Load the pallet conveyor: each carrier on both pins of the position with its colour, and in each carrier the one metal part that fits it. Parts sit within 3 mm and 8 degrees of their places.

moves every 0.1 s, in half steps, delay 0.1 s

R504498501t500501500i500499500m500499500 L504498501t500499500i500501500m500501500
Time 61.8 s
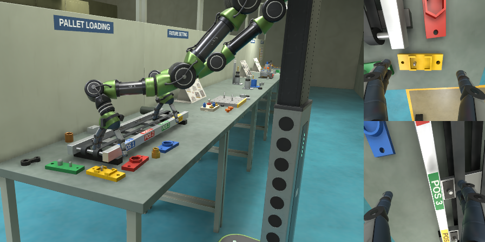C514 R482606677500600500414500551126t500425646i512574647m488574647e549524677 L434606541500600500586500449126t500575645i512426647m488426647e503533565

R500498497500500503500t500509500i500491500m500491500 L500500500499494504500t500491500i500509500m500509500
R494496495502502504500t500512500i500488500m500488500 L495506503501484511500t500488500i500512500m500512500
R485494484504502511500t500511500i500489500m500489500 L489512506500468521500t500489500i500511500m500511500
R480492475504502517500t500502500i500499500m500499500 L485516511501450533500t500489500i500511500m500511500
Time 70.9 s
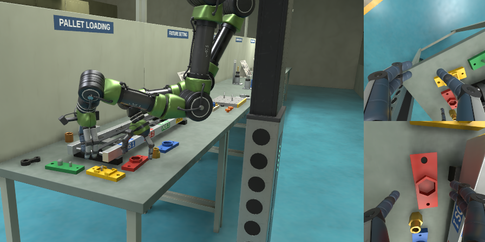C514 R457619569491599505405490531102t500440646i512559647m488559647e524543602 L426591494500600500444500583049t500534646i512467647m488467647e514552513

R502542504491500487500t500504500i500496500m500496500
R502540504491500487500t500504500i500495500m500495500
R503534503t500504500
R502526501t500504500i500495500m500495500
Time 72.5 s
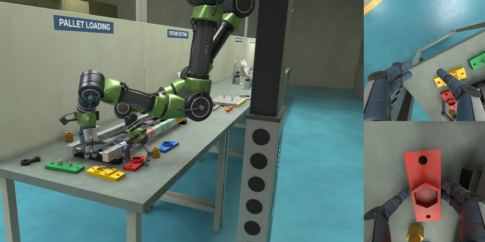C514 R457628569500600500405500531063t500459646i512539647m488539647e516539601 L426591494500600500444500583049t500534646i512467647m488467647e514552513

Rt500505500i500495500m500495500
Rt500505500i500495500m500495500
Rt500503499i500497499m500497499
Rt500510498i500492499m500492499
Rt500517496i500487498m500487498
Rt500518495i500486497m500486497
Rt500519496i500485497m500485497
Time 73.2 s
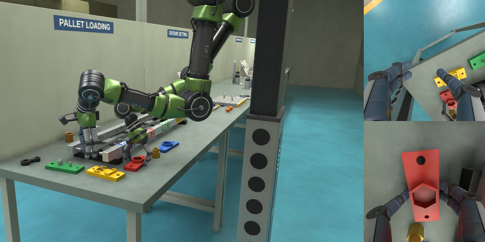C514 R457628569500600500405500531053t500465645i512535647m488535647e516539601 L426591494500600500444500583049t500534646i512467647m488467647e514552513

hold
Rt500518496
hold
R502494501
R502488501
R502474501
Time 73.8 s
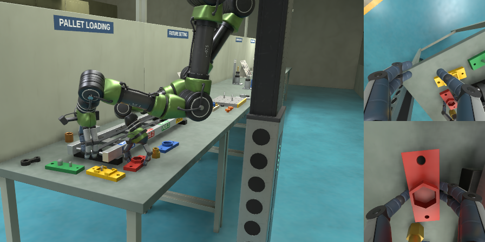C514 R457628569500600500405499531053t500465645i512535647m488535647e516539601 L426591494500600500444500583049t500534646i512467647m488467647e514552513

R501458498500500506500
R493436496504496517500
R478410494508490533500
R456398505510480546500
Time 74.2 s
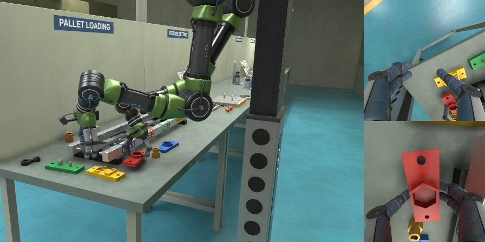C514 R456621569495600501405494530053t500465645i512535647m488535647e520541602 L426591494500600500444500583049t500534646i512467647m488467647e514552513

R434398525511468555500
R415414556508454552500
R401432587509440542500
R403448615509432529500
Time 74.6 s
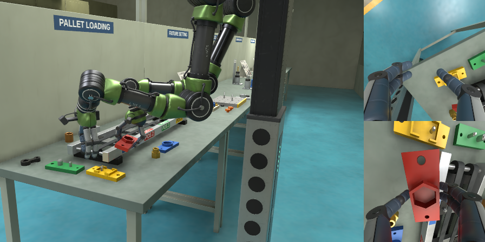C514 R446606572469595503406468515053t500465645i512535647m488535647e528545604 L426591494500600500444500583049t500534646i512467647m488467647e514552513

R413462631511428518500
R434476644513428503500
R456494652518428489500
R480506655522430477500
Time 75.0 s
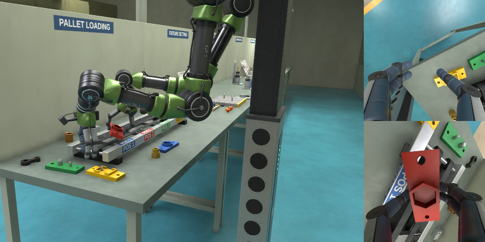C514 R429599595458590491414458471053t500465645i512535647m488535647e524544609 L426591494500600500444500583049t500534646i512467647m488467647e514552513

R500512656525432468500
R520510657524432463500
R535506658524434463500
R545506656523434467500
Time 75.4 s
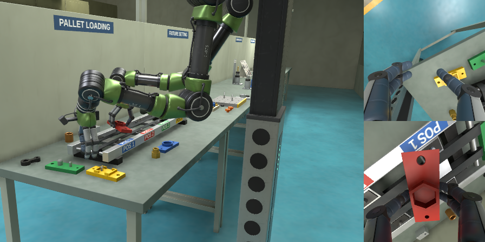C514 R428601617476596490426475438053t500465645i512535647m488535647e516540615 L426591494500600500444500583049t500534646i512467647m488467647e514552513

R549510654521436473500
R545516634516442479500
R534520601512456486500
R522520564507472492500
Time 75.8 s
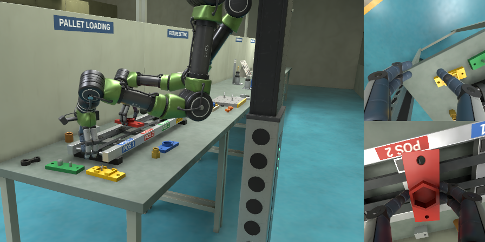C514 R437603645497600496454495411053t500465645i512535647m488535647e516540622 L426591494500600500444500583049t500534646i512467647m488467647e514552513

hold
R505506512503494500500
hold
hold
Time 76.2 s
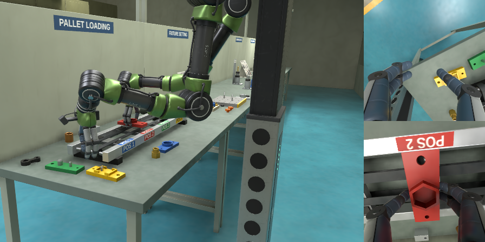C514 R439606651499600498462498408053t500465645i512535647m488535647e518541624 L426591494500600500444500583049t500534646i512467647m488467647e514552513

hold
R500496494
R499496489
R496496486
R496498486503500500500
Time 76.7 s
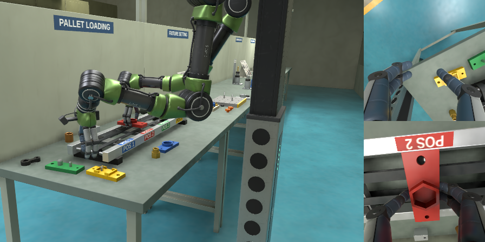C514 R438606650499600498462498407053t500465645i512535647m488535647e518541623 L426591494500600500444500583049t500534646i512467647m488467647e514552513

R498498490
hold
hold
hold
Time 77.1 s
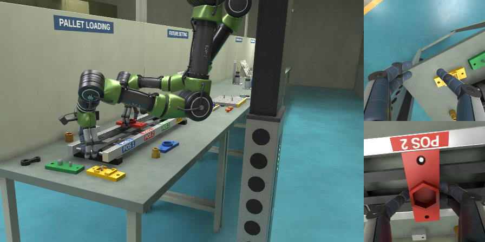C514 R437606648499600500462499407053t500465645i512535647m488535647e517541622 L426591494500600500444500583049t500534646i512467647m488467647e514552513

hold
hold
R504498501
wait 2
R504498501
R504502501
R504508501
R503510500
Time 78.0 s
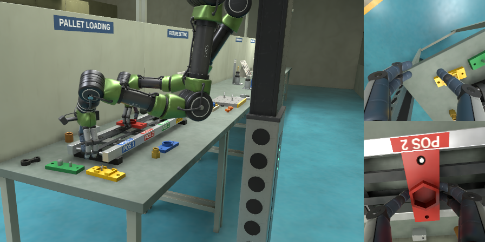C514 R438606648499600500462499407053t500465645i512535647m488535647e517541622 L426591494500600500444500583049t500534646i512467647m488467647e514552513

R503510500
R502510501
R503510500
R503512500
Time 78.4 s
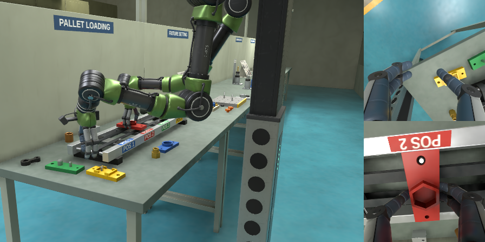C514 R438608648499600500462499407053t500465645i512535647m488535647e517541622 L426591494500600500444500583049t500534646i512467647m488467647e514552513

R503510500
R503512500
R503508500
hold
